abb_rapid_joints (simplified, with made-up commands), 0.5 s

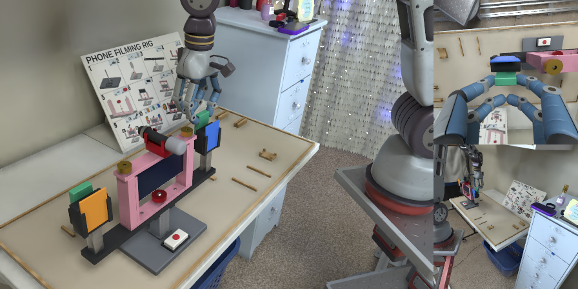R joints 21 18 105 -1 57 -56, 752 -182 1065, -1 -1 -100, 81 59 -1, 31, tips 19 -23 146, 18 24 146, -18 8 142, -18 -8 141. Torso joints 420. Base. Camera 940 519 1429, -28 -80 -52, -96 28 7
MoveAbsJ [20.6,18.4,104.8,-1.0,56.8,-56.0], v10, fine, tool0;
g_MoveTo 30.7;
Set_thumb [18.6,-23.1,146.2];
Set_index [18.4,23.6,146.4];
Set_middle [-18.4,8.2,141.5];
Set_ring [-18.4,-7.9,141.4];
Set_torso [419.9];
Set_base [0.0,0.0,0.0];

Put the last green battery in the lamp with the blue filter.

MoveAbsJ [20.6,18.7,105.3,-1.0,56.1,-56.0], v10, fine, tool0;
g_MoveTo 15.8;
Set_thumb [18.6,-11.1,142.1];
Set_index [18.4,6.6,140.4];
Set_middle [-18.4,7.3,141.5];
Set_ring [-18.4,-6.9,141.4];
Set_base [-0.1,0.1,0.0];
